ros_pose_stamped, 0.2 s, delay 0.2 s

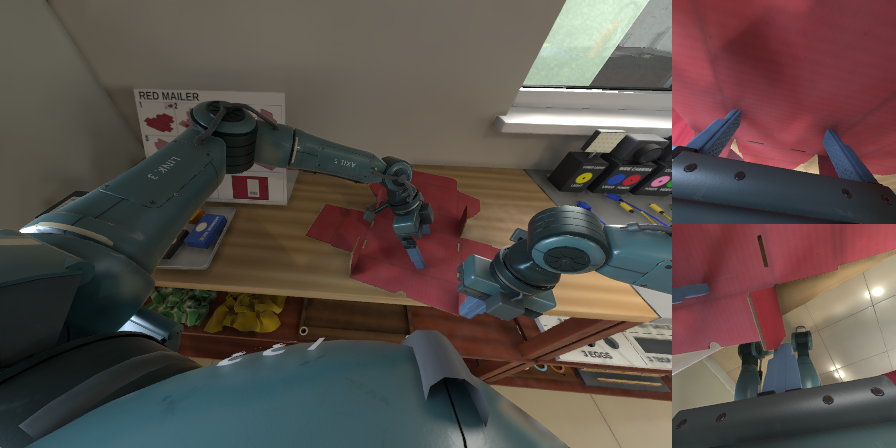R 350 -137 43, 0 9 -100, -1 -100 -9, 0. L 501 -49 18, -1 -52 -86, 100 -2 0, 105. Base. Head 21 46. Camera 102 29 447, 65 24 -72, 35 -94 0
right_pose: {position: {x: 0.3504, y: -0.1370, z: 0.0433}, orientation: {x: -0.999, y: 0.003, z: -0.001, w: 0.047}}
right_gripper: {position: 0.0000}
left_pose: {position: {x: 0.5006, y: -0.0490, z: 0.0180}, orientation: {x: 0.688, y: 0.675, z: -0.191, w: 0.188}}
left_gripper: {position: 0.1047}
base: {forward: 0.0000, left: 0.0000, turn_left: 0.000}
head: {pan: 0.360, tilt: 0.800}

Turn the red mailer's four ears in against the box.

right_pose: {position: {x: 0.3706, y: -0.1379, z: 0.0652}, orientation: {x: -0.999, y: 0.003, z: 0.000, w: 0.047}}
left_pose: {position: {x: 0.5001, y: -0.0484, z: 0.0033}, orientation: {x: 0.690, y: 0.675, z: -0.182, w: 0.186}}
left_gripper: {position: 0.1041}
